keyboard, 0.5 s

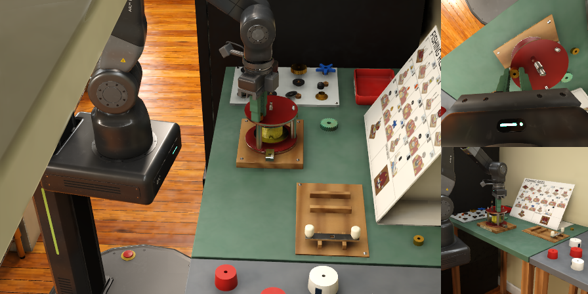R 51 923 1423, 0 100 1, 51 0 86, 19. Base. Camera 1041, -2 58 81, 100 4 0

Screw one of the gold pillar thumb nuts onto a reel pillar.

> e63 x18
